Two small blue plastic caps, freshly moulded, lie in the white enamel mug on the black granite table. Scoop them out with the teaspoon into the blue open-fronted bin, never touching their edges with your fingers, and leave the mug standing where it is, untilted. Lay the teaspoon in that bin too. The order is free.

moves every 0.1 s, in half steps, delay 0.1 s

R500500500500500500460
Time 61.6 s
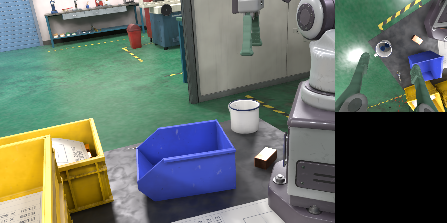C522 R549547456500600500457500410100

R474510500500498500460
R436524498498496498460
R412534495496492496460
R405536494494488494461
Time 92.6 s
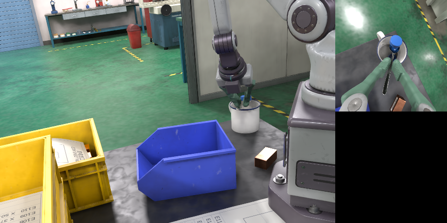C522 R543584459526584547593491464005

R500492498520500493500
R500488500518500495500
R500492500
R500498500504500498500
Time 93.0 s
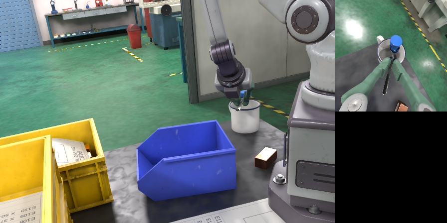C522 R543582459530576558592493462005

R500500500
hold
hold
R498498500500502500500
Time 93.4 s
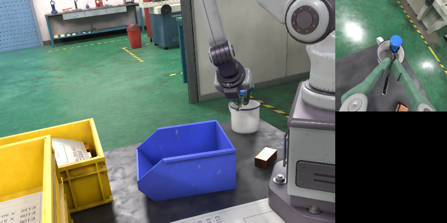C522 R543582459531574560592492462005

R496496498500504500500
R492494496502508500500
R488492495504510500500
R484490493504514500500
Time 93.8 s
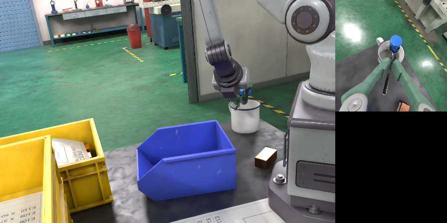C522 R542581458533574559591493458005

R479486491504516500500
R475484487506518498500
R471484486506520498500
R465486480504522498500
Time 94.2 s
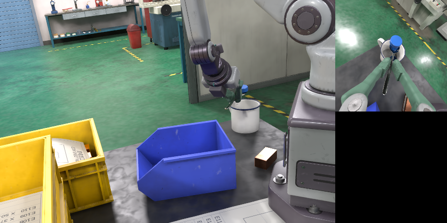C522 R537578456541571557585494447005

R460488474502522500500
R458490467502520500500
R458492463502518500500
R456494461500518500500
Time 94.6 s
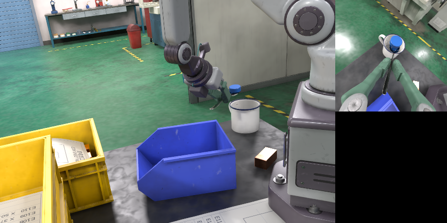C522 R528575450550569552575494434005

R453496459500518500500
R453498455500518500500
R453498453500518500500
R453496451498518500500
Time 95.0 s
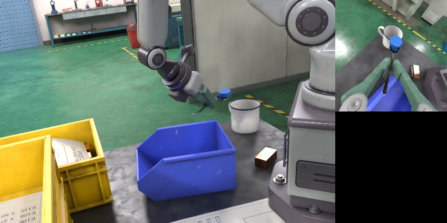C522 R518575440557569545566495425005

R455496449498518500500
R455498447498520500500
R457500447500522500500
R459500446500522502500
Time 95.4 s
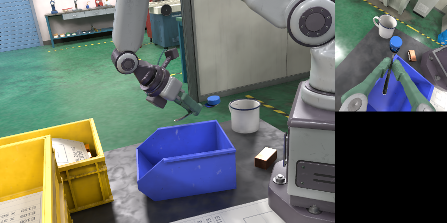C522 R508574429563569536555494416005

R461500448498520502500
R463502448498520502500
R465508450498520502500
R467516454498518504500
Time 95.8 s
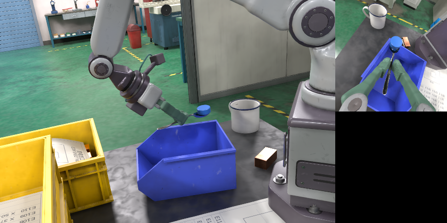C522 R500574417566570526541494409005

R471526460498516504500
R478536475496512506500
R487546487496506508500
R494548494497502512500
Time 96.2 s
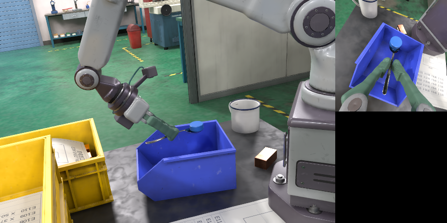C522 R494582410566574517532494405005

R496544498497500512500
R496538502495500512500
R498532502495500512500
R500526500497500514500
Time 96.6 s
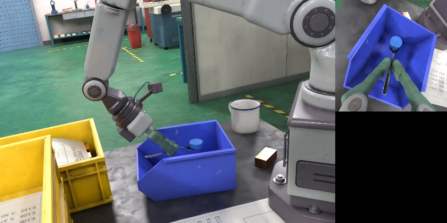C522 R493590410560579515532494405005

R500520500497500514500
R500516500497500510500
R502514500496500508500
R502510500
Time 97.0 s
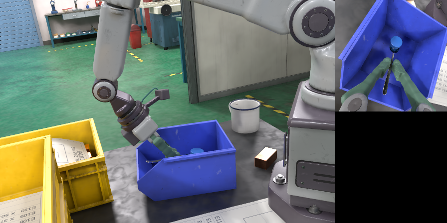C522 R494594410553584513532494406005

R500504502498500506500
R500500502495500514500
R502498502491500523500
R502496500490500527500
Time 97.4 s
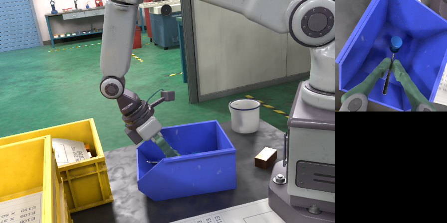C522 R494595410545589510533494406005

R502494502490500527500
R502492502490498527500
R502488500489498525500
R500486498489500523500
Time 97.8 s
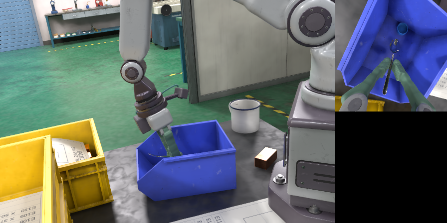C522 R494594410526596503535493407005

R500488498491500521500
R500492500495498512500
hold
hold
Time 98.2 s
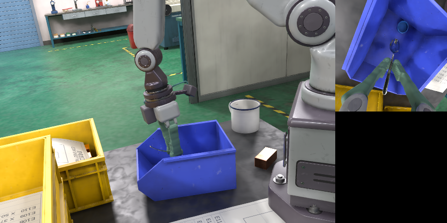C522 R494592410515599498537492407005

hold
R498458498502498502500
R496414498504496504500
R496396500506494506500
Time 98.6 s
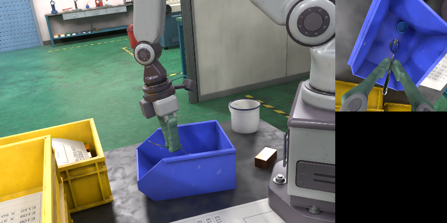C522 R494585410513599499538494408005

R502398504504492506500
R521410521502486508500
R543424541499480512500
R560448556495478514500
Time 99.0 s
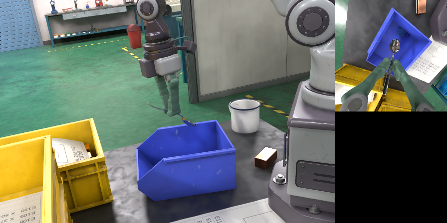C522 R496565413507600502545499411005

R568470564493478514500
R570486570493476514500
R570494570491476515500
R570500570491476515500
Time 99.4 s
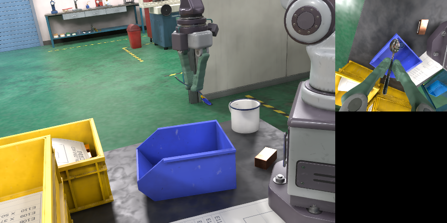C522 R512559429493600495562500421005

R570502570491476513500
R570506570489476513500
R572510572487474513500
R572516572485474513500
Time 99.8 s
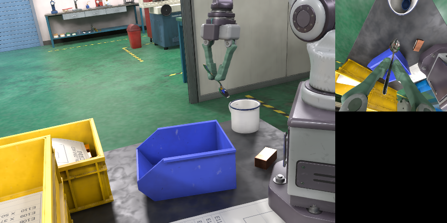C522 R525559442485598485573501432005

R571520572485474511500
R571524572483472511500
R568526570483472511500
R547520545488482507500
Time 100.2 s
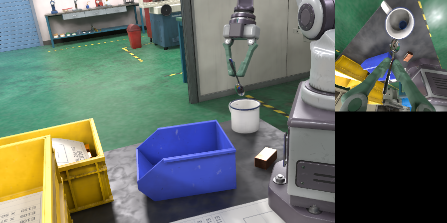C522 R542564459480592468586501450005

R519510519496492502500
hold
hold
hold
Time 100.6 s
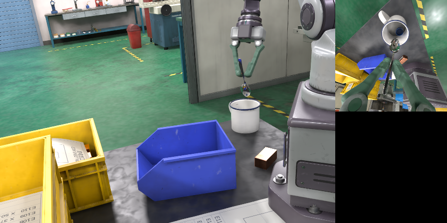C522 R545565461480592465588501453005

hold
R500522498492500498500
R502544496482500499500
R502554496478500501500
R502554498480502503500
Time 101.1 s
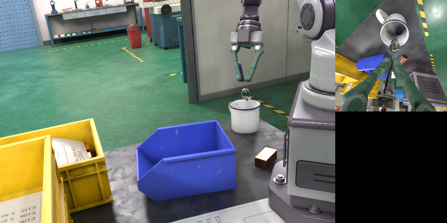C522 R545570461481589459588498453005

R504560504478502503500
R508564507476502503500
R506552506484502503500
R502532504
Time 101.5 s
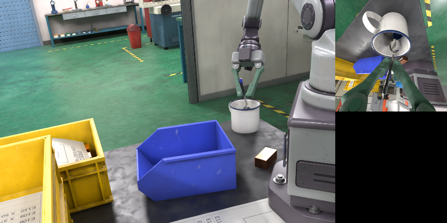C522 R546583462478580445588491453005

R499514512508500502500
R499504518516498503500
R499500520520498505500
R499502520522500503500
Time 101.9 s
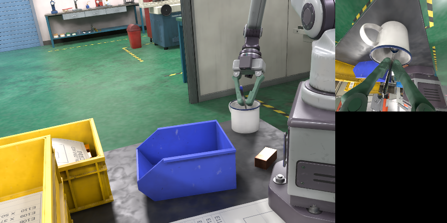C522 R546587464477582447588494453005

R501502518520500499500
R505502516518500493500
R505502512514500493500
R504500508510500495500
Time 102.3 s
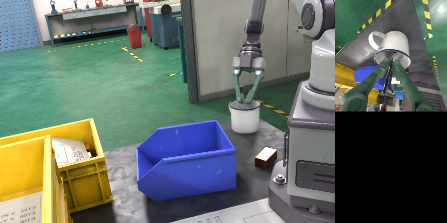C522 R546588468478589460588501453005

R504496504
R502492500
R498488496498500500500
R496484494492500502500
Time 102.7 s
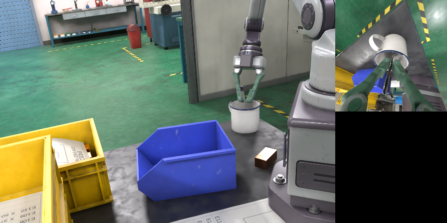C522 R547587469479591464588501453005

R496488492485500509500
R495494488479500513500
R493498486477500513500
R493500488477500513500
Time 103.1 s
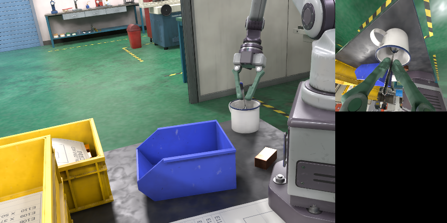C522 R546585467475586455588501453005

R496508494485500509500
R500516498
R502512502
R502504504
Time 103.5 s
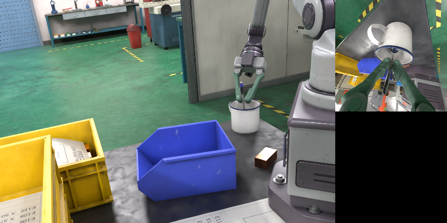C522 R545586465470578445588501453005

R502500506
R502500506
R502500504
hold
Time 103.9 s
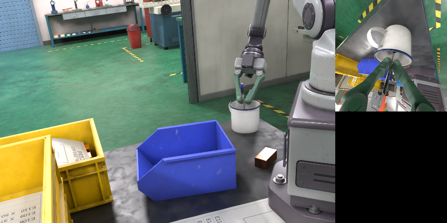C522 R545587466470578446588501453005

hold
R500500498
R500498496
R500492496
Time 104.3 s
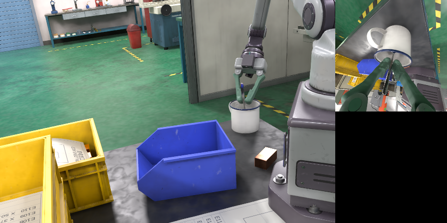C522 R546587466470578446588501453005

R500488500
R502492506
R504498508
R504500506
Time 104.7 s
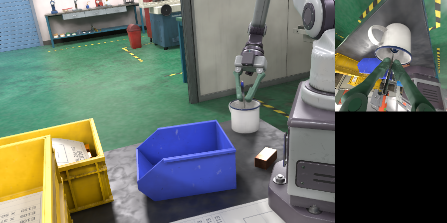C522 R546585466470578446588501453005

hold
hold
hold
R500502500
hold
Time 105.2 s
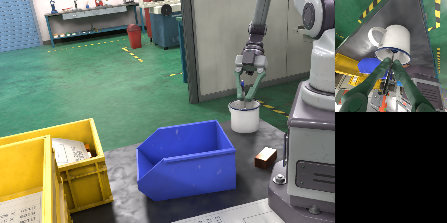C522 R546585467470578446588501453005

R500502500
R500502500
R500504500
R500504500
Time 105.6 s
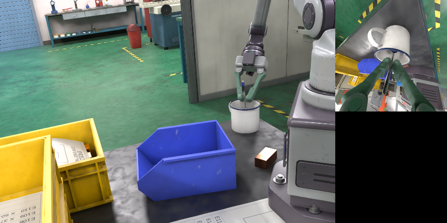C522 R546586467470578446588501453005

hold
R500500500
hold
hold
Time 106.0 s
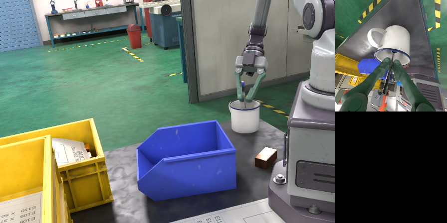C522 R546586467470578446588501453005

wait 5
R498502498
R498502496
R496500494
R496502494
